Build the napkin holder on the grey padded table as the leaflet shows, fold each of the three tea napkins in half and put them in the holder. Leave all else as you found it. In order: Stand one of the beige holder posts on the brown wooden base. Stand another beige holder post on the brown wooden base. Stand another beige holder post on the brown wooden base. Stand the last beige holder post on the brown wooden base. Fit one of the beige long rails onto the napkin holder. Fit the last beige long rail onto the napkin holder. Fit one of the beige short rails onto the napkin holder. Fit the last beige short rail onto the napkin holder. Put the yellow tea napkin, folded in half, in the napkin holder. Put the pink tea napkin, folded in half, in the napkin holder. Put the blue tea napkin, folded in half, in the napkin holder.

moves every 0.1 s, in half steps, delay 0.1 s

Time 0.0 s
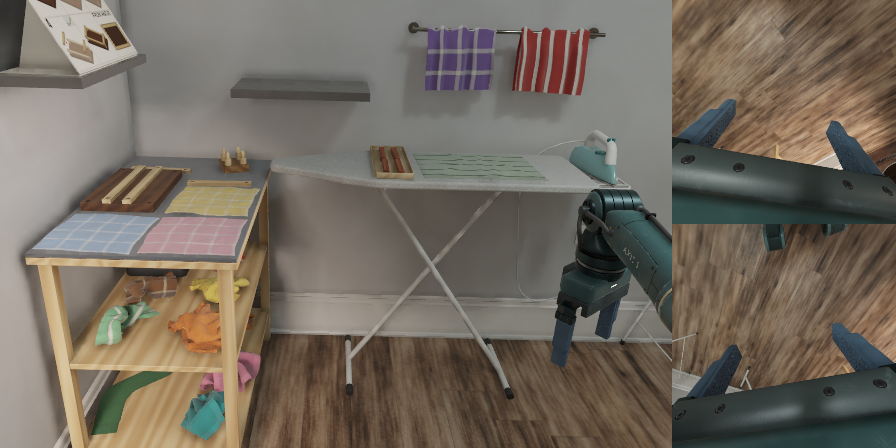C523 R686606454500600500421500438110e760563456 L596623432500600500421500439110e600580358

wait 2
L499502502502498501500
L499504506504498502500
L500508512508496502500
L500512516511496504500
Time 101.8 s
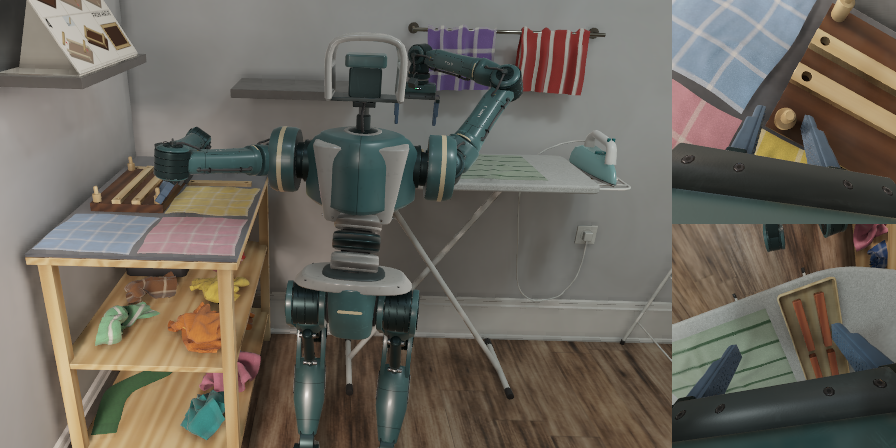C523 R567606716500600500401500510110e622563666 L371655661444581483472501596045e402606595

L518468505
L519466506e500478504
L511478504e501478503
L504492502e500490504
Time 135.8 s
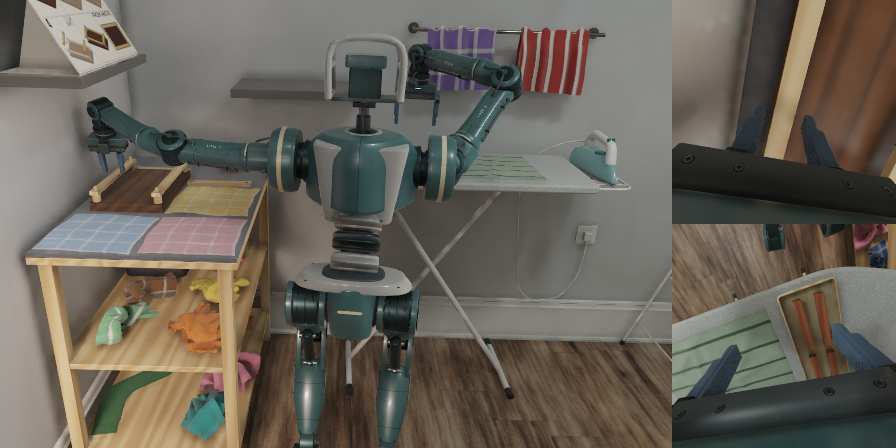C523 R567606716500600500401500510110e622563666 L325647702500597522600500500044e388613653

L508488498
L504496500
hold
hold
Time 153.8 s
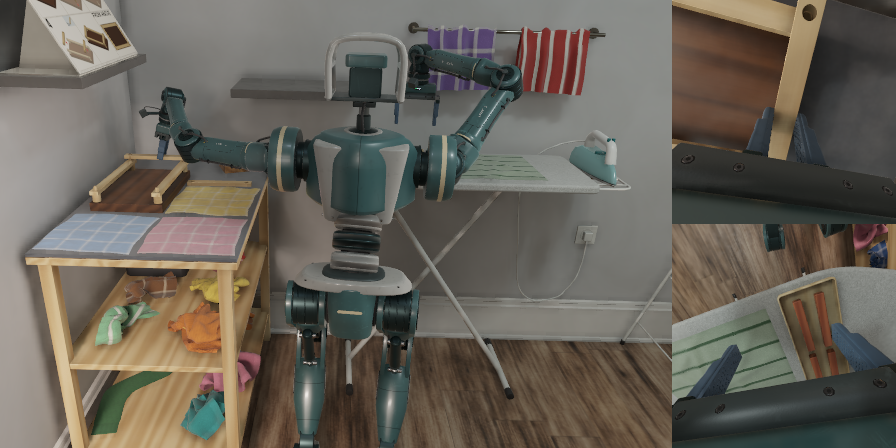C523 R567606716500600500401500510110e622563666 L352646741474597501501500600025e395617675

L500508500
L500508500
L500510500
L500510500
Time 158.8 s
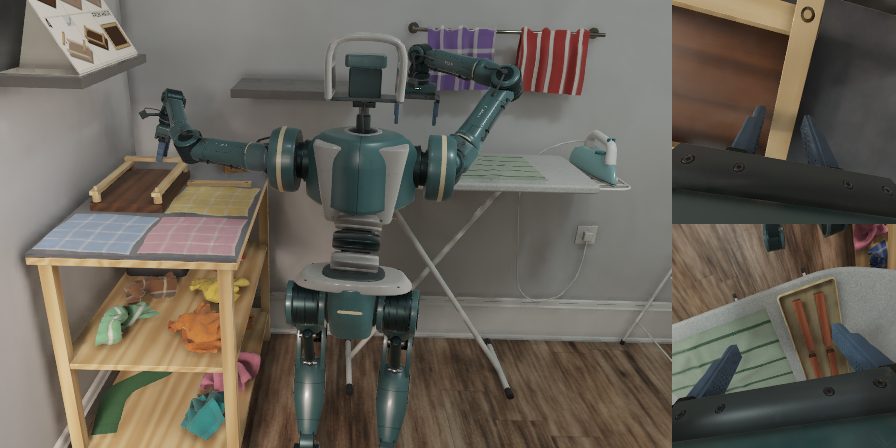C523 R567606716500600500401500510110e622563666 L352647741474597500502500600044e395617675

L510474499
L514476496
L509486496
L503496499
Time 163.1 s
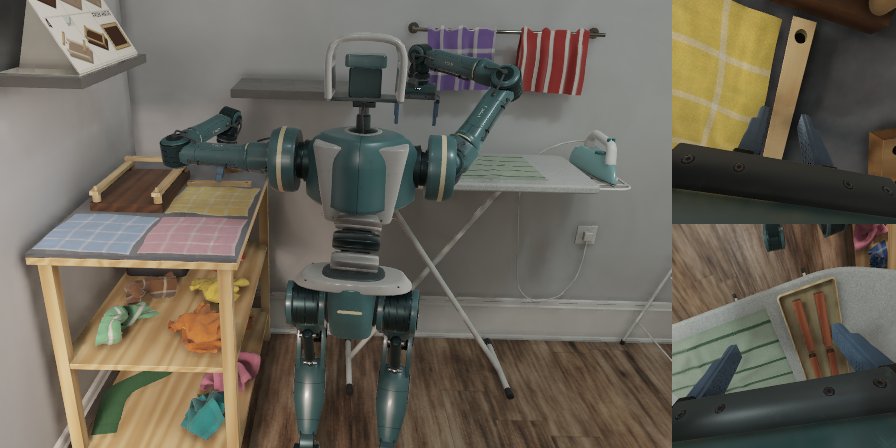C523 R567606716500600500401500510110e622563666 L405659726480598499497500600036e388616657

L500508500
L500508500
L498508499
L498508499502502501500
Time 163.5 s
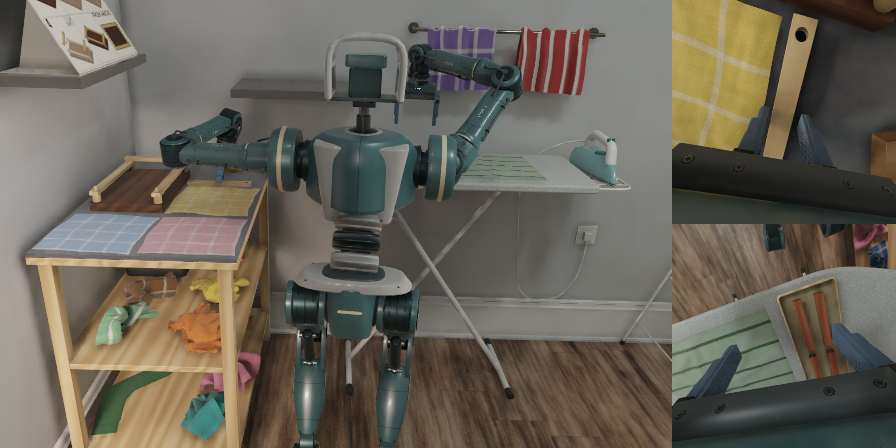C523 R567606716500600500401500510110e622563666 L405661726480598499497500600036e388616656

L500508500
L500508500
L500508500
L500506500
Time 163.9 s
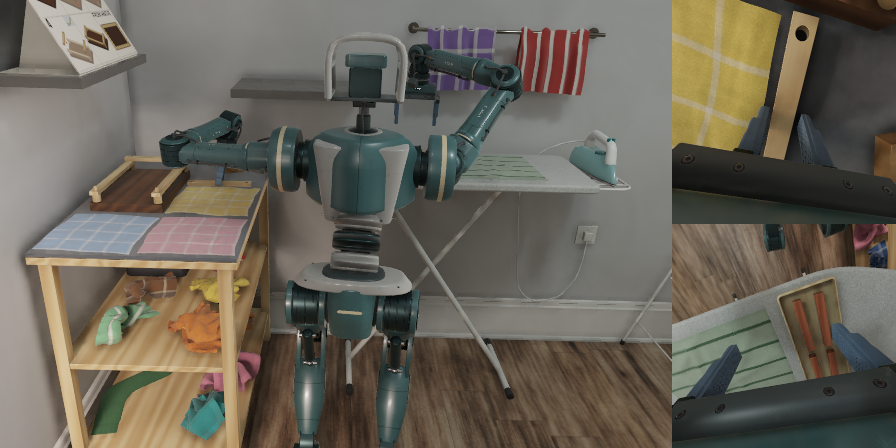C523 R567606716500600500401500510110e622563666 L405663725479598500498499600036e388616656

L502504501
hold
L500502500
hold
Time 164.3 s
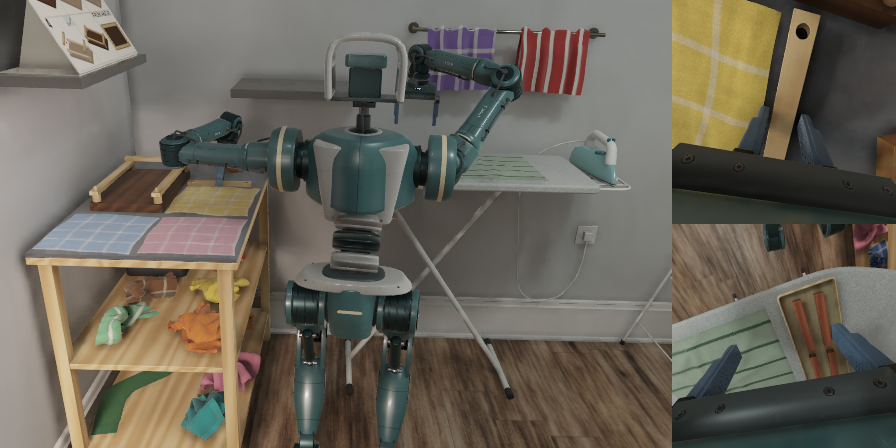C523 R567606716500600500401500510110e622563666 L405664726479598500498499600036e388616656

hold
hold
L500500500500500500475
hold
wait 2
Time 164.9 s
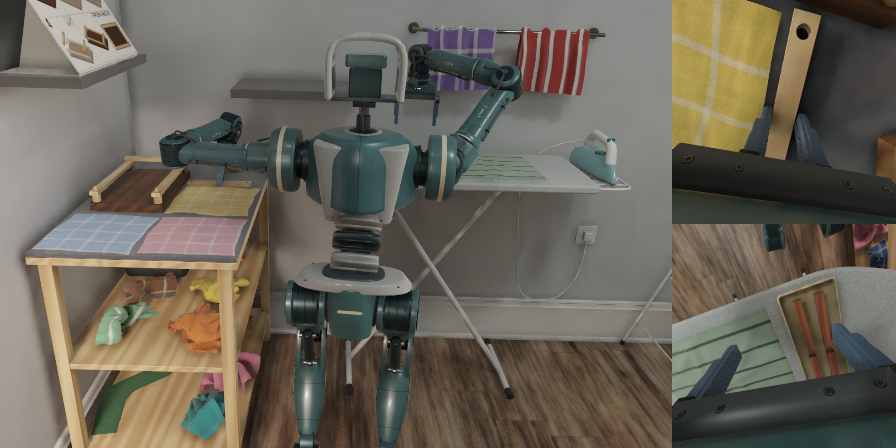C523 R567606716500600500401500510110e622563666 L405664725479598500498499600026e388616656

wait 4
L500498500
L500494500
L502490501
L502486501
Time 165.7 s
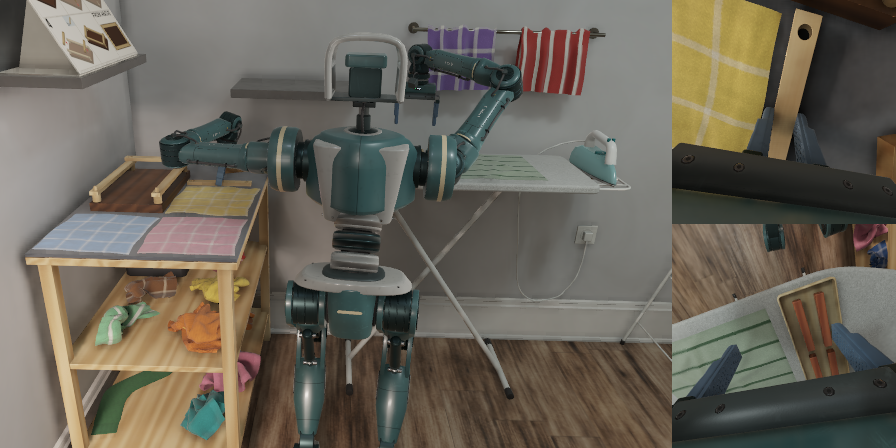C523 R567606716500600500401500510110e622563666 L405663725479598500498499600025e388616656

L501482498
L501480494
L502476488
L501472482
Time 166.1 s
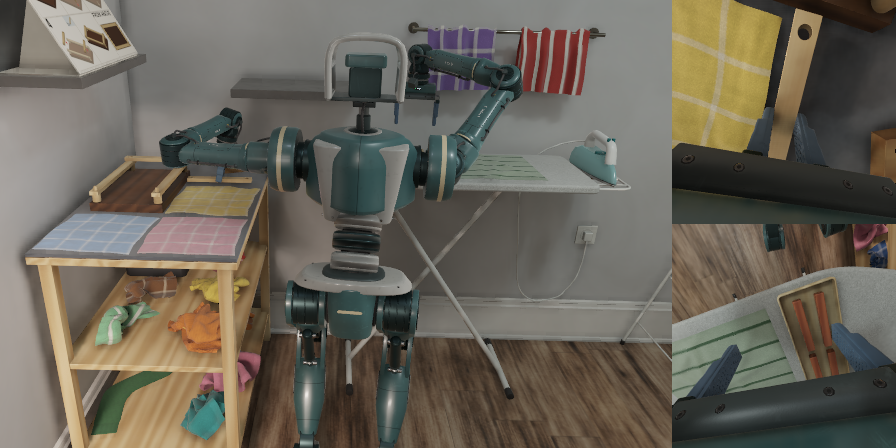C523 R567606716500600500401500510110e622563666 L405660725479598500498499600025e388616656

L501472478
L501472473
L500472470
L499472470
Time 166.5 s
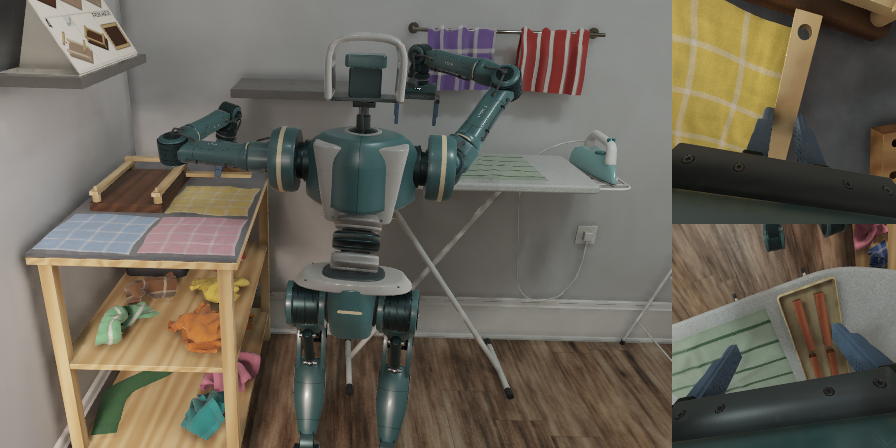C523 R567606716500600500401500510110e622563666 L405654720479598500498499600025e388613652

L498474467
L499476465
L498474462
L497476464
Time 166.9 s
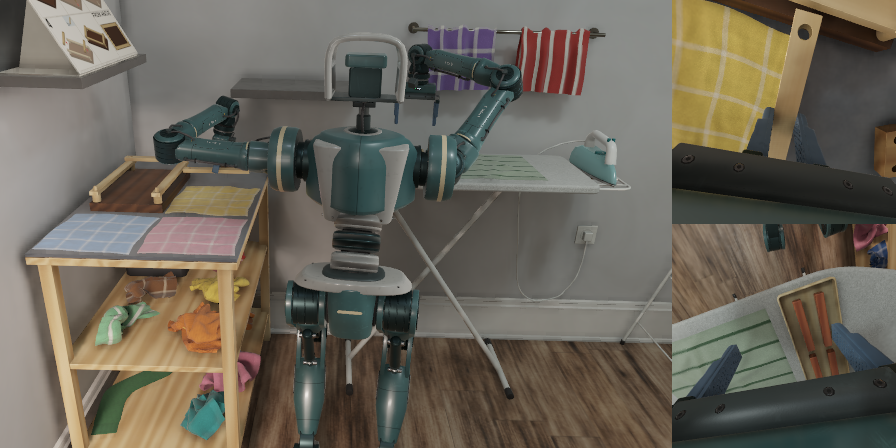C523 R567606716500600500401500510110e622563666 L405648713479598500498499600025e387609645

L492478466e502488467
L485482465e502494462
L472488464e505486453
L463494464e510472444
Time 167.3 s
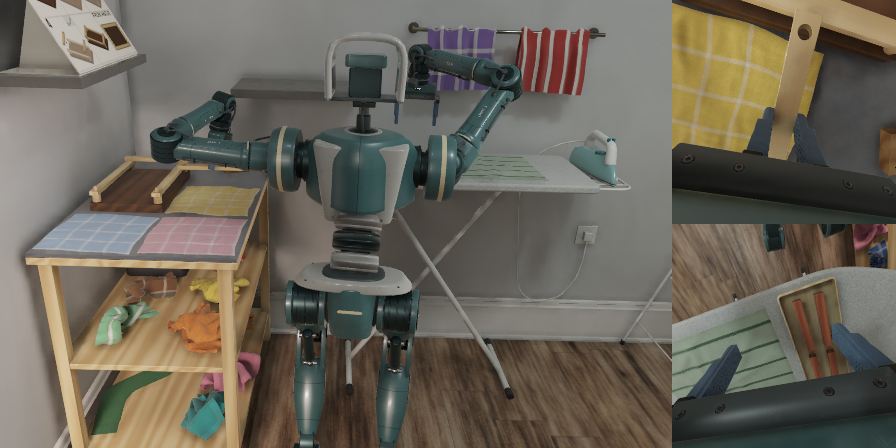C523 R567606716500600500401500510110e622563666 L403643705479598500498499600025e387606637

L456496464e515464444
L456498464e516472447
L454498463e517476452
L455498466e515486456
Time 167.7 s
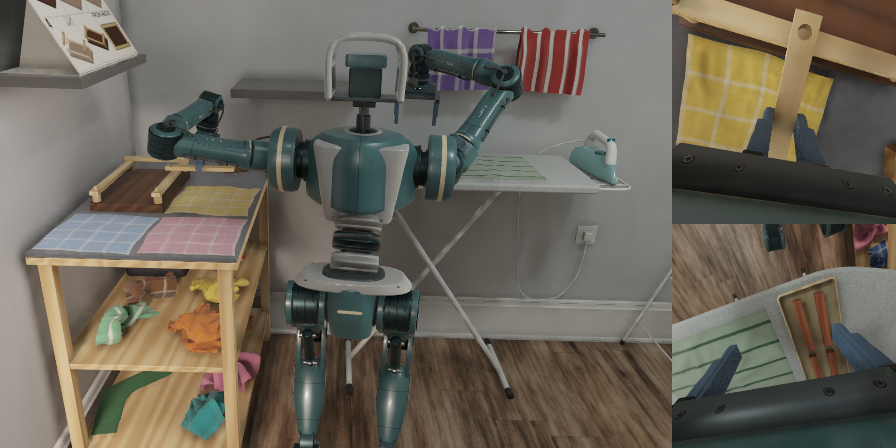C523 R567606716500600500401500510110e622563666 L394642698479598500498499600025e390600625

L456498464
L456498464499500502500
L456498464
L456500464
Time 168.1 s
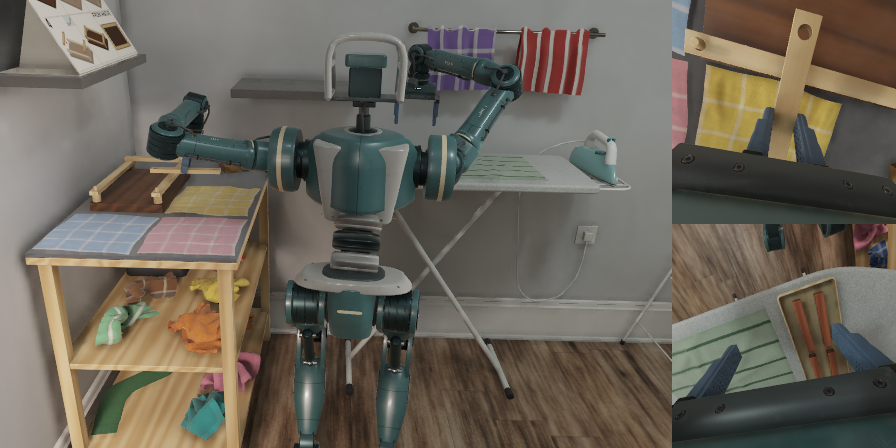C523 R567606716500600500401500510110e622563666 L384642690479598500498499600025e393598615

L454500463
L453500465500502500500
L456500464
L456500464
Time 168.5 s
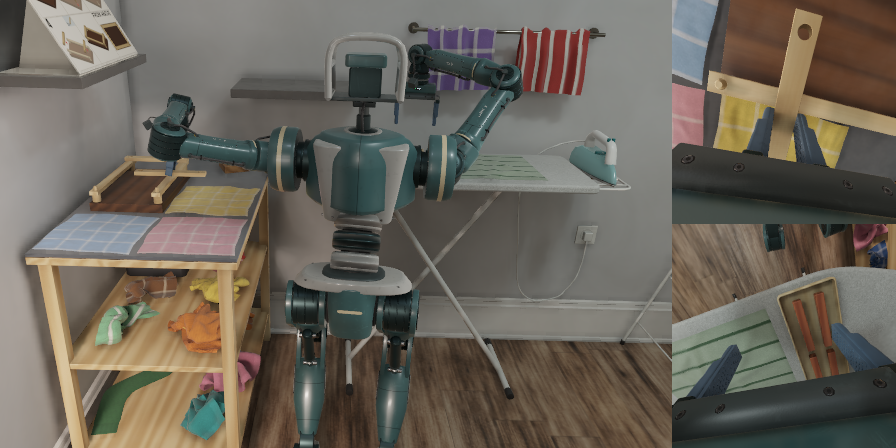C523 R567606716500600500401500510110e622563666 L375642683479598500498500600025e396596608

L456500464
L456500464e509508480
L456500464500502500500
L454500463
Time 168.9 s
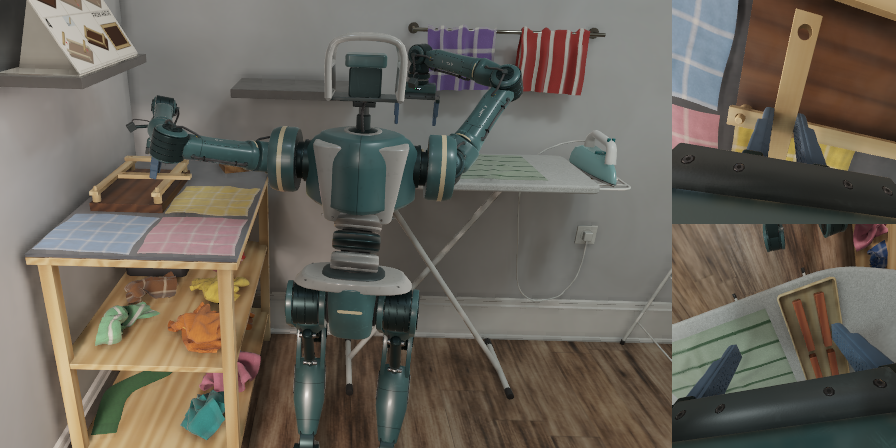C523 R567606716500600500401500510110e622563666 L364642675479598500499499600025e399597603

L455500466
L458500468e502514492
L465502472e497520496
L473502478e499510497
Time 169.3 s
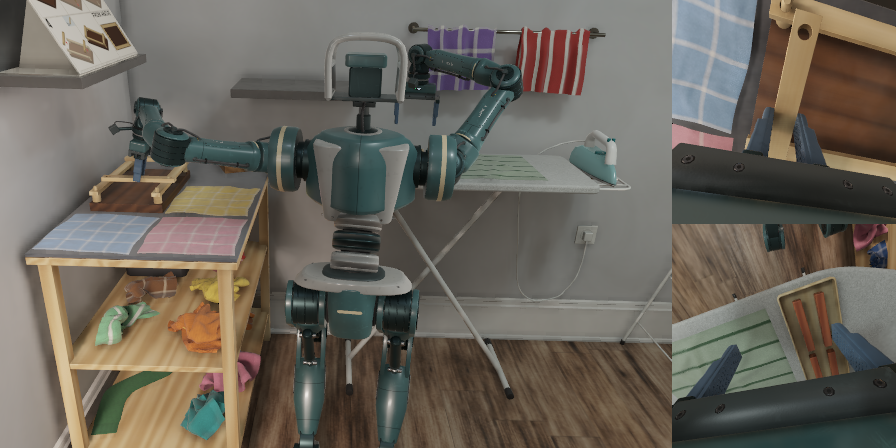C523 R567606716500600500401500510110e622563666 L354642668479598501500499600025e400598601

L478504486
L482504490
L486504492500502500500
L489504491
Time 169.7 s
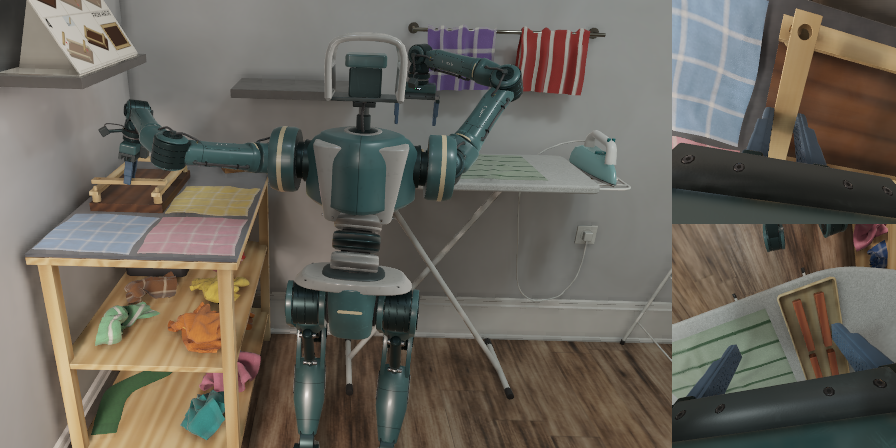C523 R567606716500600500401500510110e622563666 L349643664479598501500499600025e400600600

L492502493
L495500497
hold
hold
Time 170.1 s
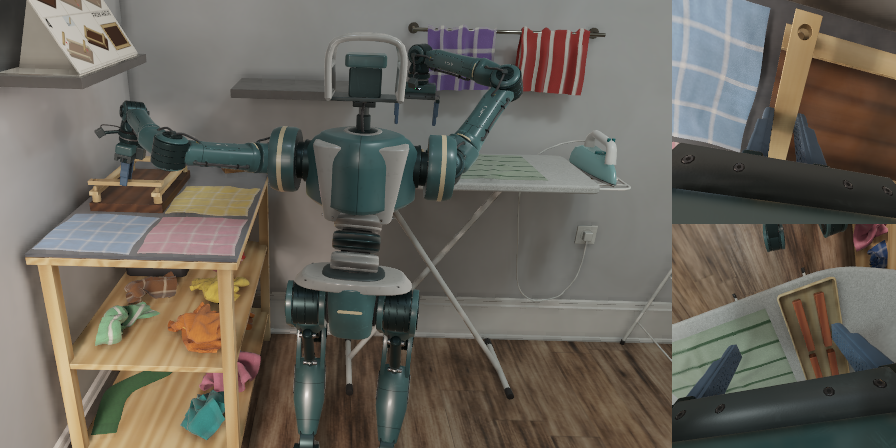C523 R567606716500600500401500510110e622563666 L347644663479598501501499600025e400600600

L500500500
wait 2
L500502500
L499504497
L499506497
L500506500
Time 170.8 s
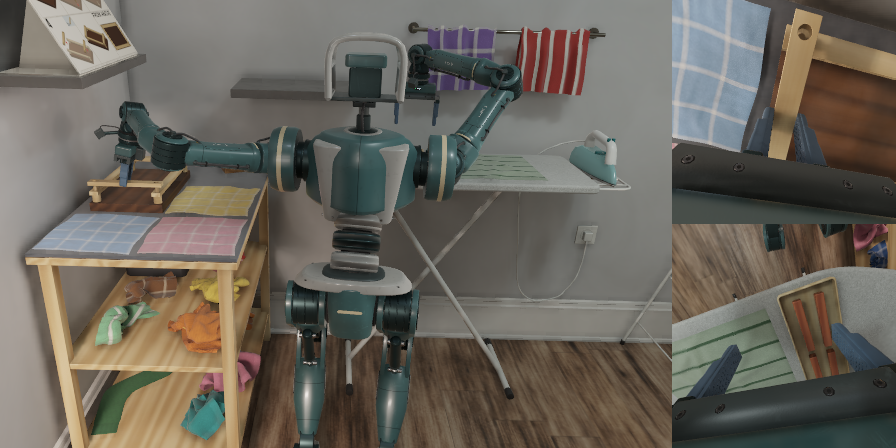C523 R567606716500600500401500510110e622563666 L347644662479598501501499600025e400600600

L501506503
L500506500
L500506500
L500504500
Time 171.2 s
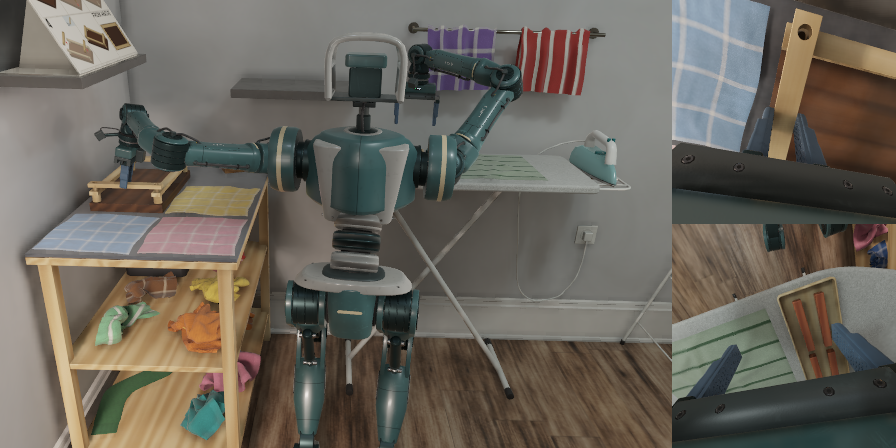C523 R567606716500600500401500510110e622563666 L347646663479598501501499600025e400600600

L500504500
L500506500
L500508500
L500510500
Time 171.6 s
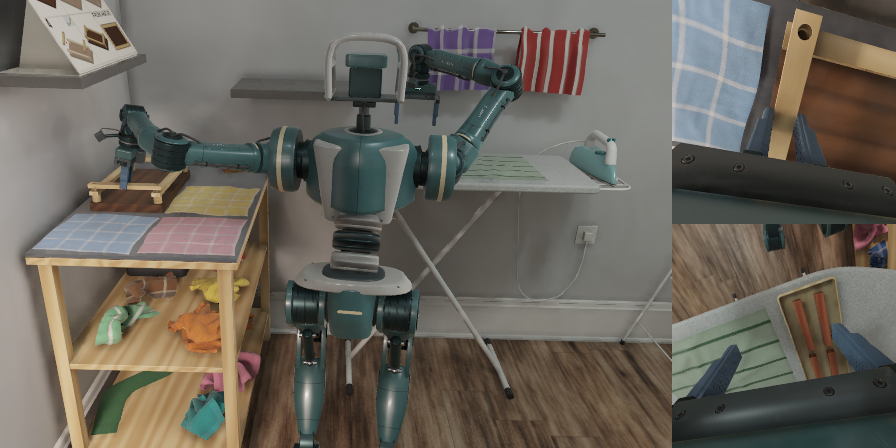C523 R567606716500600500401500510110e622563666 L347646663479598501501499600025e400601600

L500510500
L500508500
L500508500
L500510500
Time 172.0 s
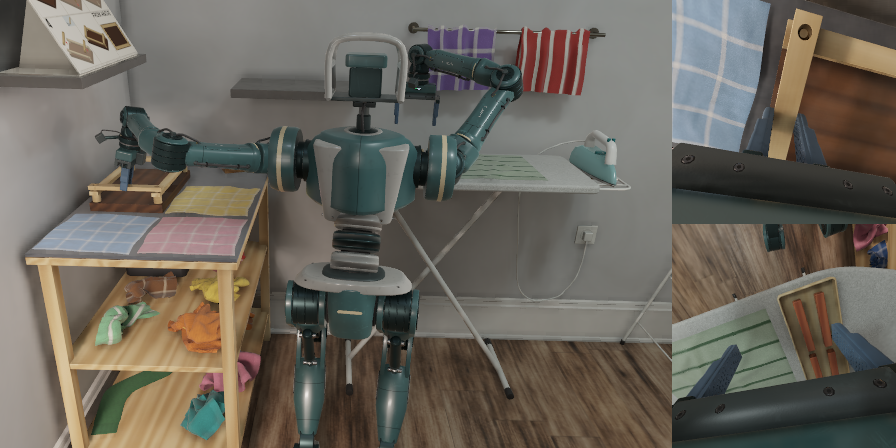C523 R567606716500600500401500510110e622563666 L347648663479598501501499600025e400601600

L500510500
L500510500
L500510500
L500514500
L500516500
L500518500
L500520500
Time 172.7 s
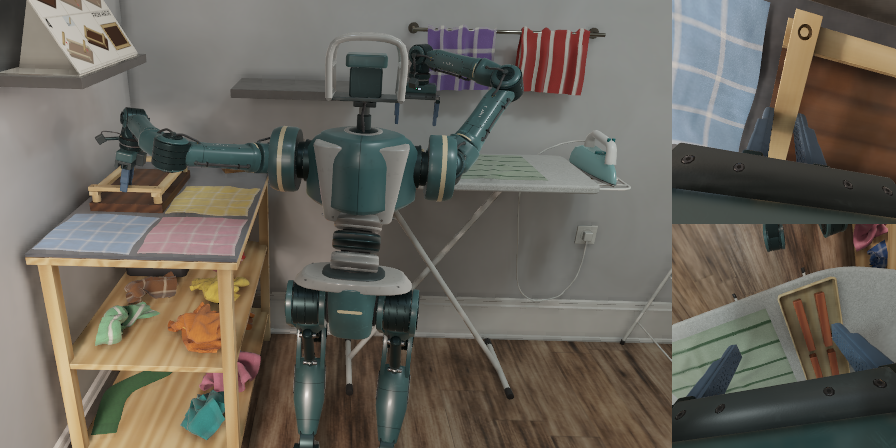C523 R567606715500600500401500510110e622563666 L347648663478598501501499600025e400601599

L500524500
L500526500
L500528500
L500530500497500496500
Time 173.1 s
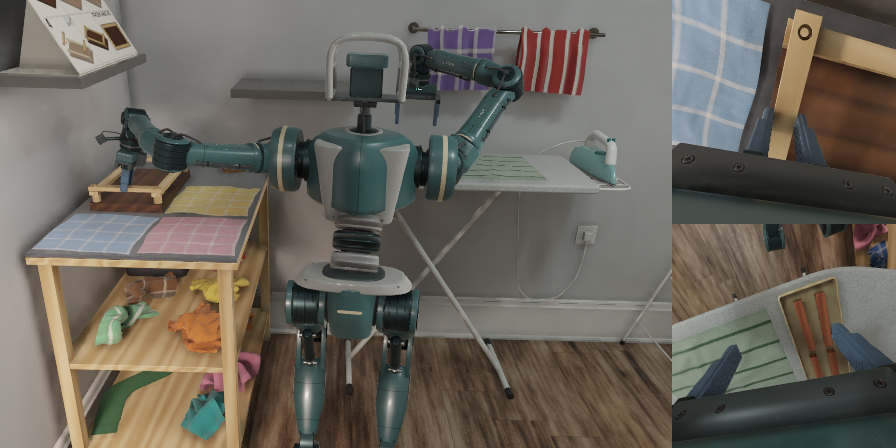C523 R568606715500600500401500510110e622563666 L347648663477597502501499600025e400601599

L500532500
hold
hold
hold
L500524500
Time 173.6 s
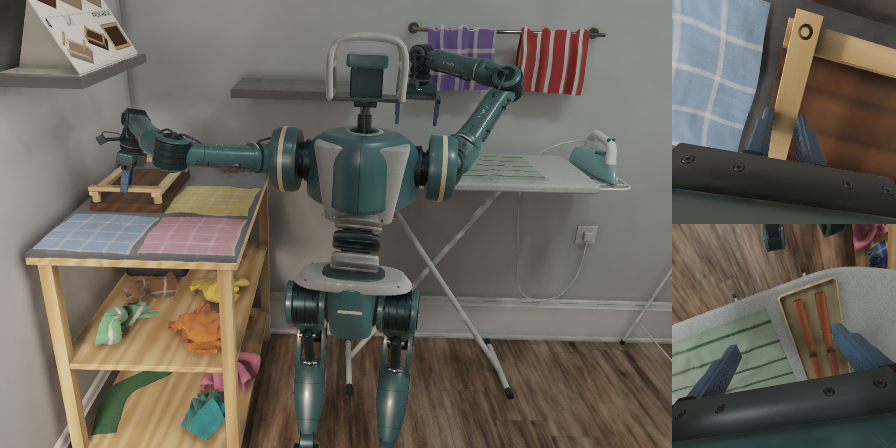C523 R568606715500600500401500510110e622563666 L347649663477597501500499600025e400601599

L500518500
L500512500
L500506500
L500502500
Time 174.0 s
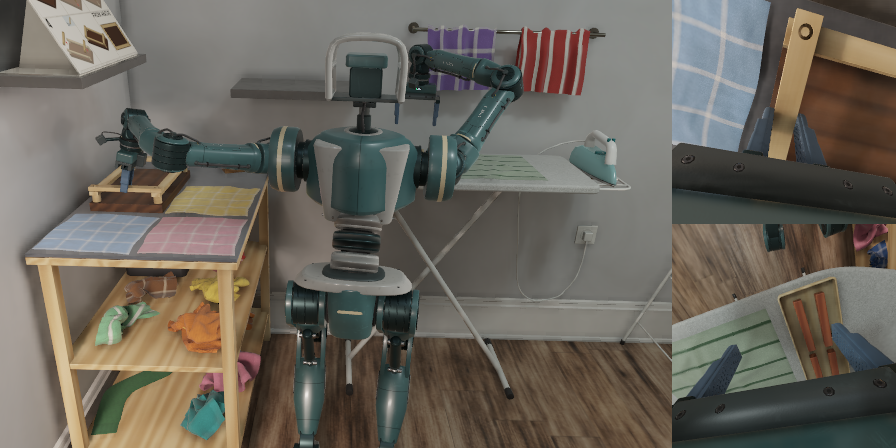C523 R567606716500600500401500510110e622563666 L347649663478597501500499600025e400601599

L500500500
L500498500
hold
L500496500
hold
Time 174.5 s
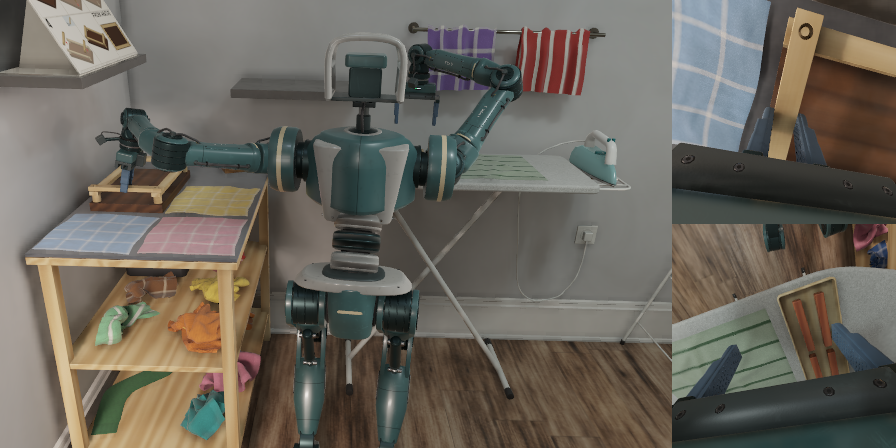C523 R567606716500600500401500510110e622563666 L347649663479598501501500600025e400601599

hold
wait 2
L500504500
L500508500
L500512500
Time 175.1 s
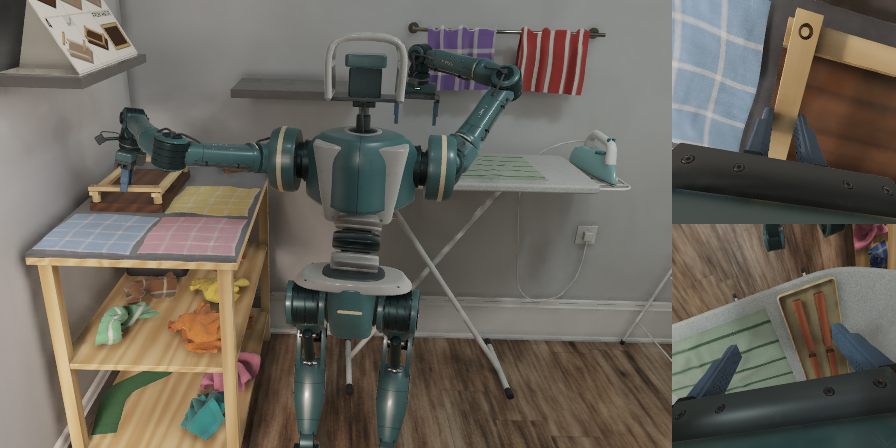C523 R567606716500600500401500510110e622563666 L347649663479598500501500600025e400600600

L500516500
L500520500e497512501
L500522500
hold
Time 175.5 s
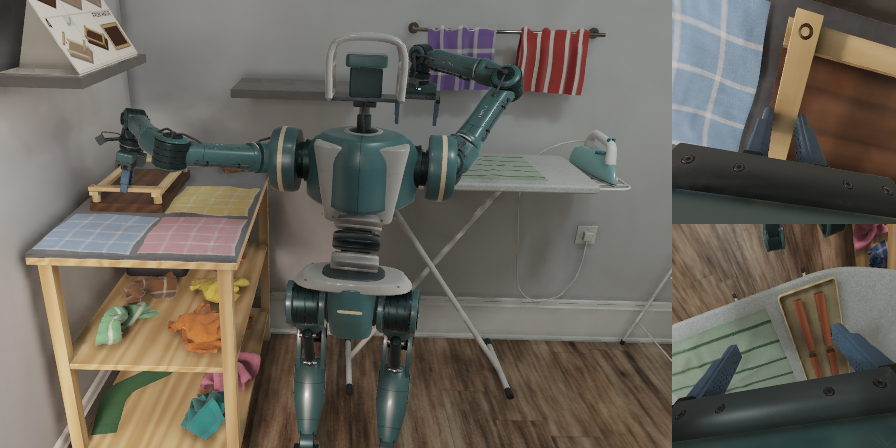C523 R568606715500600500401500510110e622563666 L347649662478598501501499600025e400601599

hold
hold
L499514502499500497519
L500508500
L497500501
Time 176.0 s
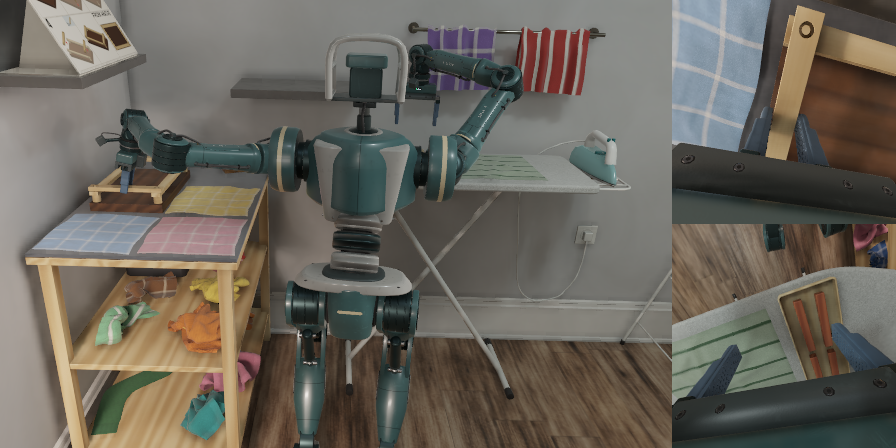C523 R567606716500600500401500510110e622563666 L347650663479598501501499600033e400602599

L500490500
L502488501
L500484500
L501476498
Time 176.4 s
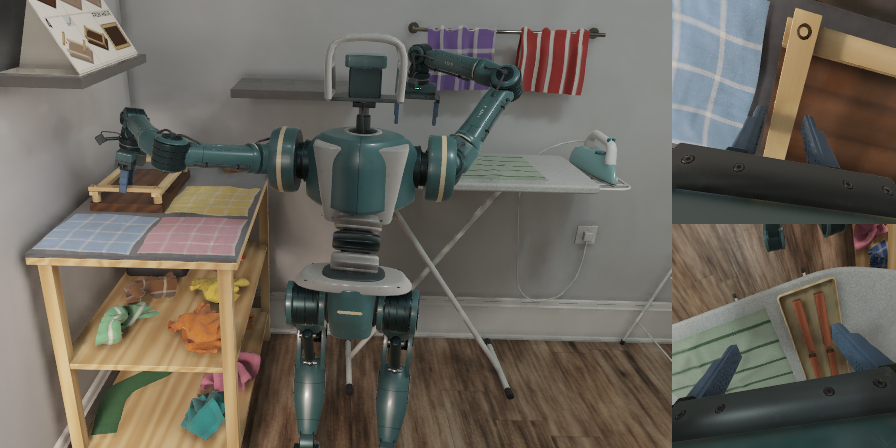C523 R567606716500600500401500510110e622563666 L347648663479598501501499600044e400601600

L500472500
L504472500
L511476501
L509484500
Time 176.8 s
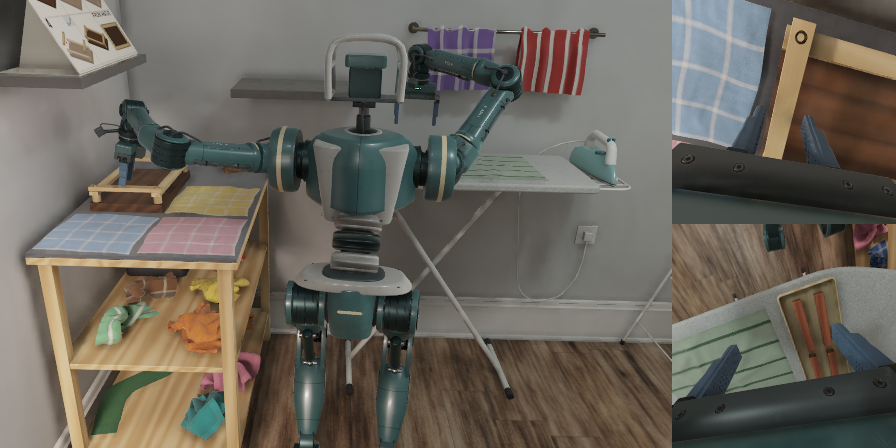C523 R567606716500600500401500510110e622563666 L347642663479598501501499600044e400599600

hold
hold
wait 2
R500500500500502500500
R500502500500506500500
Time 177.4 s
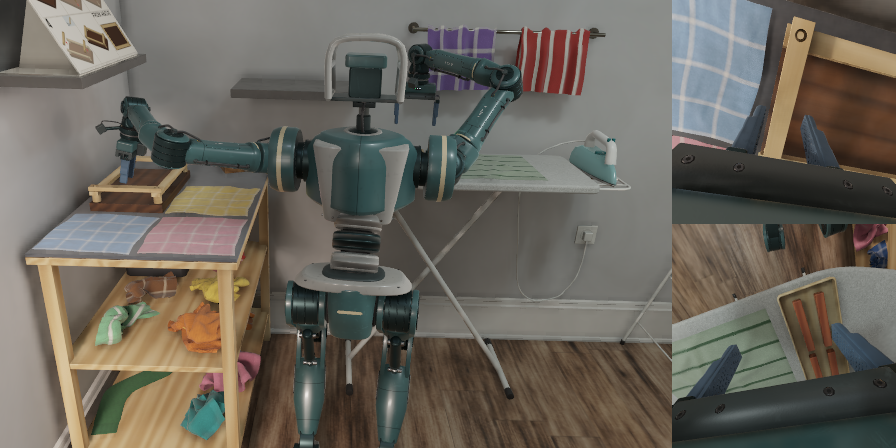C523 R567606716500600500401500510110e622563666 L348641663479598501501499600044e400599600

R498502499500510500500
R498502499500514500500
R498502499500518500500
R498504499500522500500
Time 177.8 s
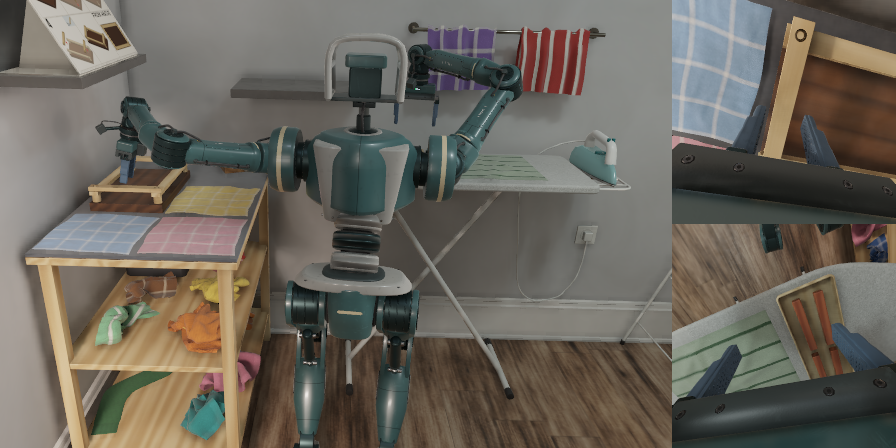C523 R567606715500600500401500516110e622562665 L348641663479598501501499600044e400599600

R498506499500526500500e503502504
R498506499500530500500
R497506496500534500500
R497506496500536500500e500502500
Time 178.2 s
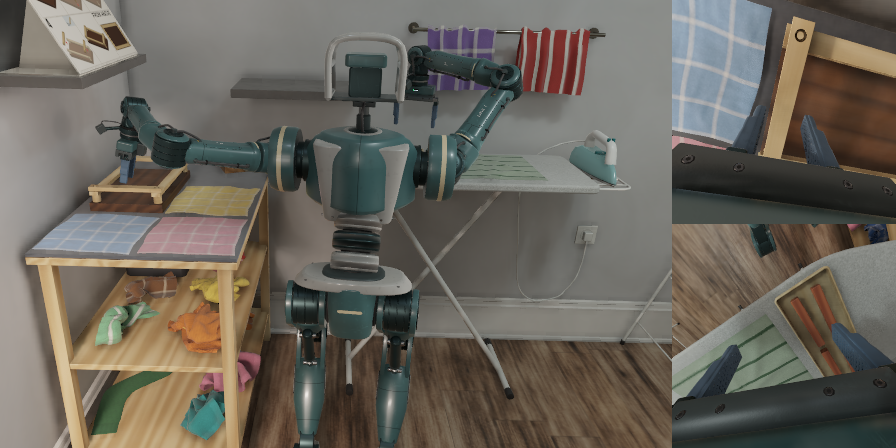C523 R567607715500600500407500536110e622562666 L348641663479598501501499600044e400598600

R496506498500540500500
R496508498500544500500e500502500
R496508495501546498500
R496508495501550498500e502500501
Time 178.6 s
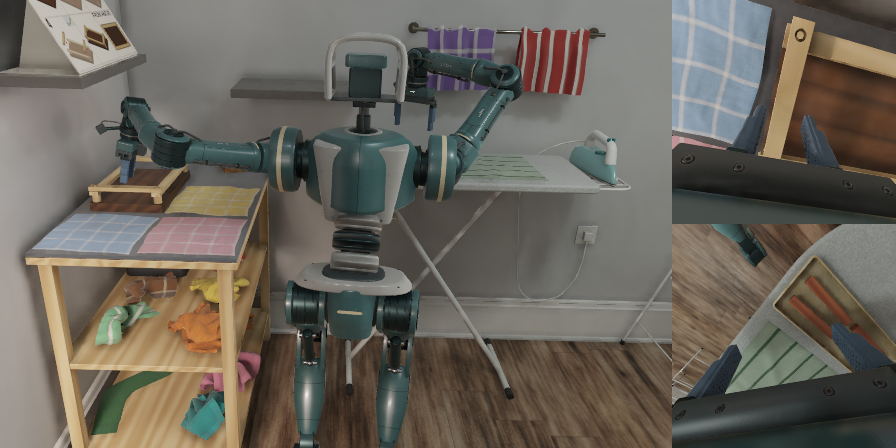C523 R566609715500600500422500562110e622562665 L348641663479598501501499600044e400599600

R495508497502552501500e504502502
R496510498502556501500e503502499
R496510495500560500500e501500498
R496510495500560500500
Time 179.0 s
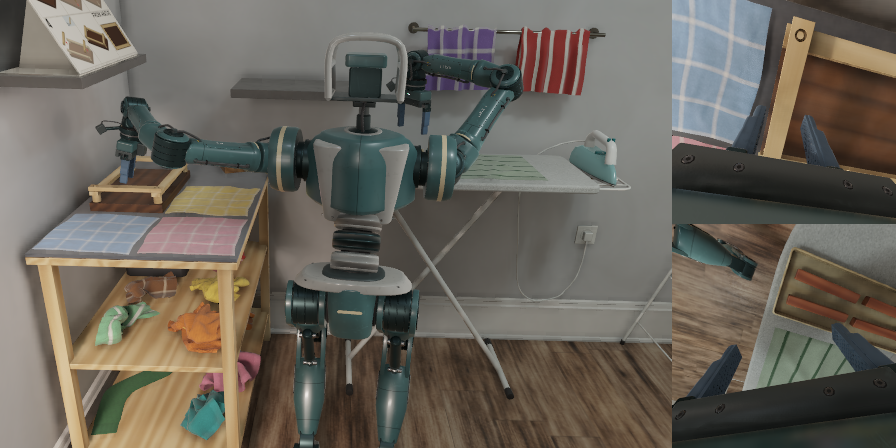C523 R565611714501600501452500588110e622562665 L348641663479598501501499600044e400599600

R496512495500562500500e501500498
R496510495502564501500e502502501
R496510495502566501500e503502499
R495512493500568500500e501500498
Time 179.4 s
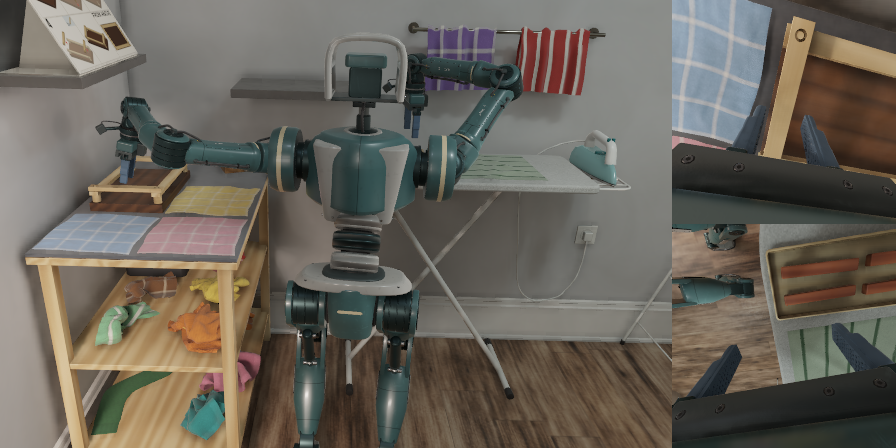C523 R564613713501600501497499600110e622562665 L348641663479598501501499600044e400599600

R495512493499568502500
R494512494501568503500e501498498
R496512495502570501500e502502501
R496512495500572500500e501502503
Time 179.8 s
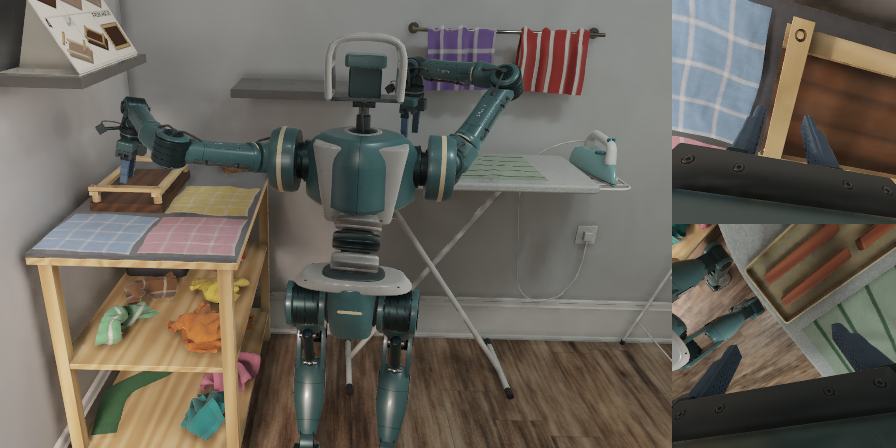C523 R563615711500600501546499589110e622562665 L348641663479598501501499600044e400598600

R495512493500570500500
R495512493500570500500e500498500
R497510494500570500500e502502501
R497512494502570501500e503502499
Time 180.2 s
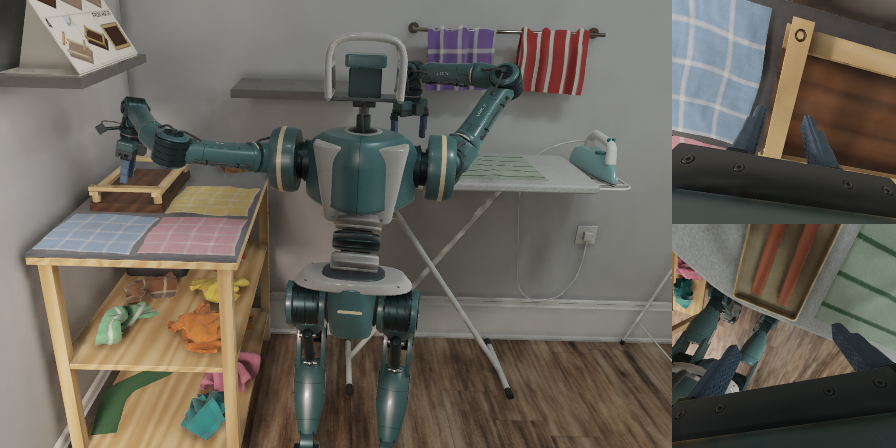C523 R562618710501600501585499553110e622562665 L348641663479598501501499600044e400598600

R495512493502568501500e501500498
R497510494499566502500e501500498
R497510494499564502500e500500500
R497510494500564500500
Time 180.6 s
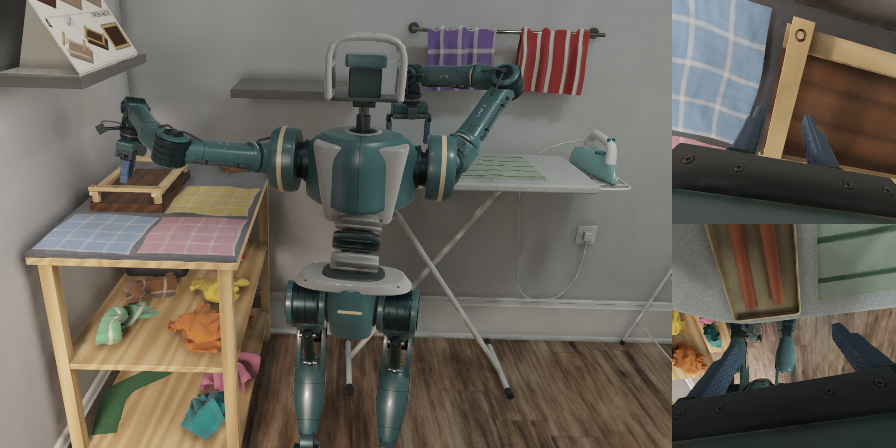C523 R561620709501600501600499505110e622562665 L348641663479598501501499600044e400599600

R495510493500562500500e500500500
R495510493500558500500e502504501
R498510495500558500500e503502499
R498508495500556500500e501498498
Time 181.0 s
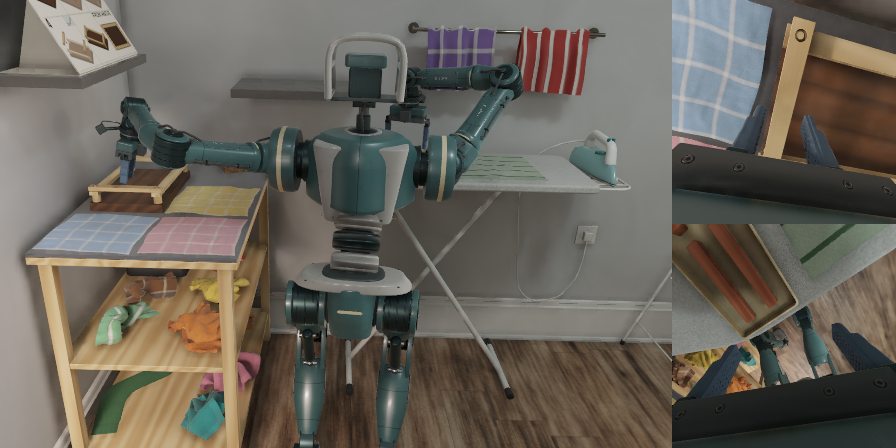C523 R560623707501600500592500460110e622562665 L348641663479598501501499600044e400599600

R497508494500552500500e500498500
R497510494500548500500e501500498
R498508495500544500500e503500499
R498506495499540502500e503500499
